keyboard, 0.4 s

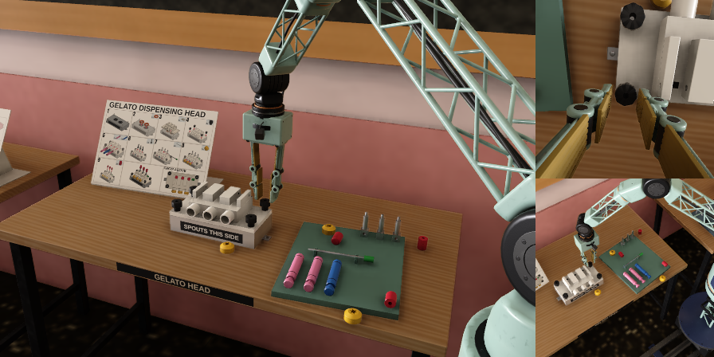R 9 642 1381, 0 100 0, -91 0 42, 35. Base. Camera 765, 1 40 92, 100 -2 0

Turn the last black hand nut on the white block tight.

> a2 f10 e15 x1
